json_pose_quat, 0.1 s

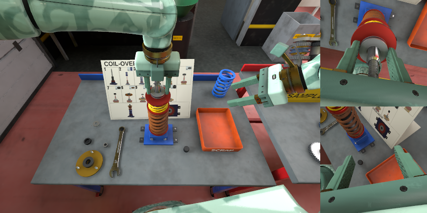R 400 -294 314, 41 57 -71, 82 -58 1, 70. L 455 -61 320, 1 0 -100, -17 -98 -1, 47. Base. Head -10 53. Camera 148 -13 644, 59 -10 -80, -17 -98 0
{"right": {"position": [0.400, -0.294, 0.314], "rotation": [0.173, -0.819, -0.427, -0.342], "gripper": 0.070}, "left": {"position": [0.455, -0.061, 0.320], "rotation": [0.002, -0.996, 0.087, -0.004], "gripper": 0.047}, "base": [0.000, 0.000, 0.000], "head": [-0.176, 0.924]}

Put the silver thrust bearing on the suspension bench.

{"left": {"position": [0.454, -0.061, 0.324], "gripper": 0.037}, "head": [-0.173, 0.926]}
